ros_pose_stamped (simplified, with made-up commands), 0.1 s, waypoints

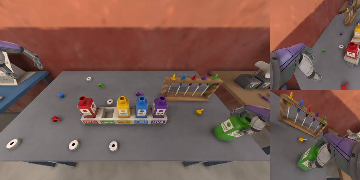R 342 -434 123, 0 0 -100, 97 -24 0, 53, tips 15 12 125, 21 79 126, 4 80 126, -12 80 122. L 491 437 287, 0 0 -100, -86 50 0, 65, tips 15 -7 125, 21 -86 126, 4 -87 126, -12 -86 121. Base. Head 0 45. Camera 176 0 491, 71 0 -71, 0 -100 0
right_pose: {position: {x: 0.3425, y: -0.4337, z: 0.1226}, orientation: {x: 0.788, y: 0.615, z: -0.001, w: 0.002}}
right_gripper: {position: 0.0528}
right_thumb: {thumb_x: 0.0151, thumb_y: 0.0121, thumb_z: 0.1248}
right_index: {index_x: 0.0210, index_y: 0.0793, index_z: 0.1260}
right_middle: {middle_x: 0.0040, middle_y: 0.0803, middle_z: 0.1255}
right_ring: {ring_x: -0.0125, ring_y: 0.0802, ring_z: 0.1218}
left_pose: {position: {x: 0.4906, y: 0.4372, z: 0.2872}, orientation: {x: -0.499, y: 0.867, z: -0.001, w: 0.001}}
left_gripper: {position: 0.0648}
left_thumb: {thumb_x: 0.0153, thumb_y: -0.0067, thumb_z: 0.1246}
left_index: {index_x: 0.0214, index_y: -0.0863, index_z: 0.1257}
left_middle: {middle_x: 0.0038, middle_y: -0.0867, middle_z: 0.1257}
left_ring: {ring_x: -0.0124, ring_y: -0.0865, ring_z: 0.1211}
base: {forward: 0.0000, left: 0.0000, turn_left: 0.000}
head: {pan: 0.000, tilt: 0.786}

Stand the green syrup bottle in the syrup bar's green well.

right_pose: {position: {x: 0.3417, y: -0.4336, z: 0.1217}, orientation: {x: 0.789, y: 0.615, z: -0.002, w: 0.000}}
right_gripper: {position: 0.0340}
right_thumb: {thumb_x: 0.0181, thumb_y: 0.0498, thumb_z: 0.1147}
right_index: {index_x: 0.0200, index_y: 0.0591, index_z: 0.1216}
right_middle: {middle_x: 0.0040, middle_y: 0.0671, middle_z: 0.1222}
right_ring: {ring_x: -0.0125, ring_y: 0.0744, ring_z: 0.1207}
left_pose: {position: {x: 0.4906, y: 0.4370, z: 0.2873}, orientation: {x: -0.506, y: 0.863, z: 0.001, w: 0.000}}
left_gripper: {position: 0.0641}
left_thumb: {thumb_x: 0.0153, thumb_y: -0.0058, thumb_z: 0.1246}
left_index: {index_x: 0.0214, index_y: -0.0870, index_z: 0.1257}
left_middle: {middle_x: 0.0038, middle_y: -0.0872, middle_z: 0.1257}
left_ring: {ring_x: -0.0124, ring_y: -0.0867, ring_z: 0.1212}
base: {forward: -0.0008, left: 0.0000, turn_left: 0.000}
head: {pan: -0.006, tilt: 0.783}
